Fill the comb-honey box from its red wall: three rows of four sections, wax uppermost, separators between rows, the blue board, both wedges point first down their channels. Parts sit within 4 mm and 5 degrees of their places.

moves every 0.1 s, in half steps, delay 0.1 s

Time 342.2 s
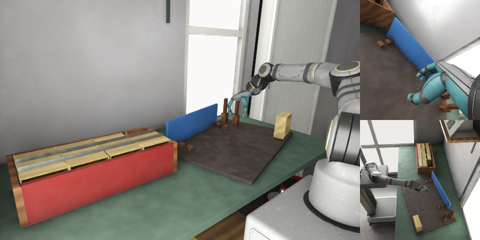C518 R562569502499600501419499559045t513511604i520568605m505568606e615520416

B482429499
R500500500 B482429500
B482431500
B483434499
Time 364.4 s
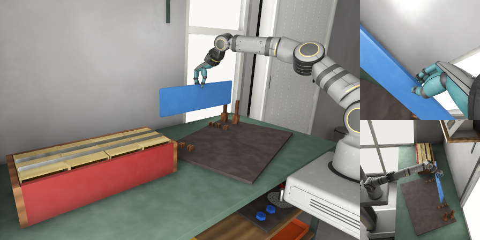C518 R518541517498600503438497578007t513528604i521548606m506548605e599507449

hold
hold
Rt502515495i498493497 B500504500
B500512500
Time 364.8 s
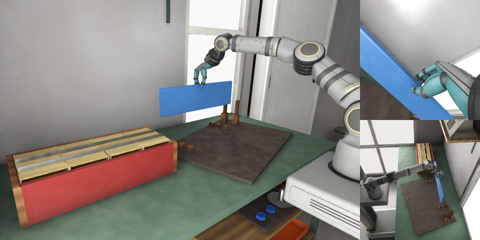C518 R518541517498600503438497578007t513528604i521548606m506548605e599507449

B500521500
B500530499
B500538499
B500546499
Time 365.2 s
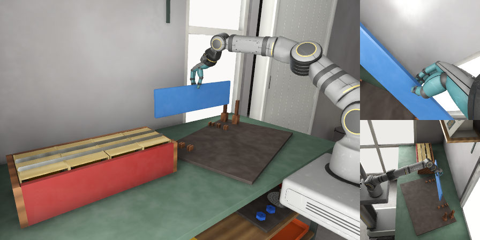C518 R513541513498600503438497578007t514528604i520548605m506547605e593507445

B500553500
B500559499
B500565499
B501569499
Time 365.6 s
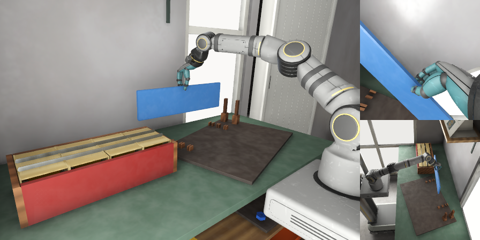C518 R497541500498600503438497578007t514528604i520548605m506547605e577507432

B501572499
B500574499
B500575499
B500575499
